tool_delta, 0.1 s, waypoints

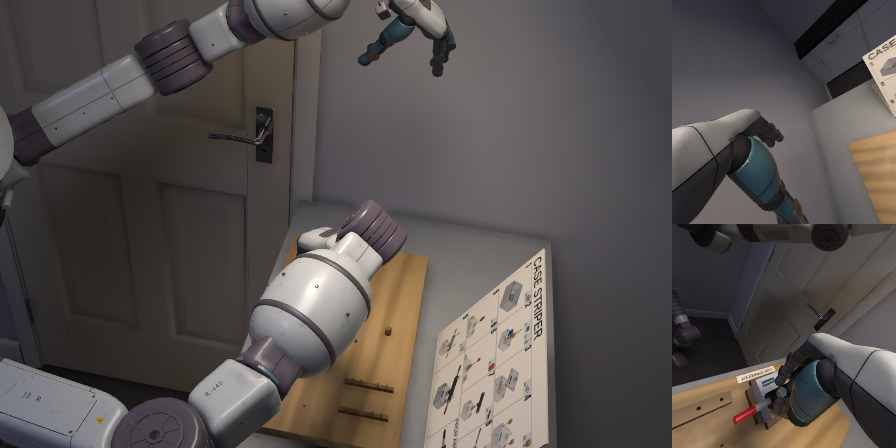R 29 991 1038, -1 100 4, -47 -4 88, 18, tips 21 39 153, 34 77 155, 9 77 154. L 167 681 1332, -21 93 31, -97 -16 -21, 119, tips 21 14 152, 30 -130 154, 6 -130 154. Base. Camera 1157, 4 63 78, 100 -6 0

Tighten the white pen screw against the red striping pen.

R499502500500502446499t499500500i500500500m500500500 L499501500500501500500t500500500 B500500500
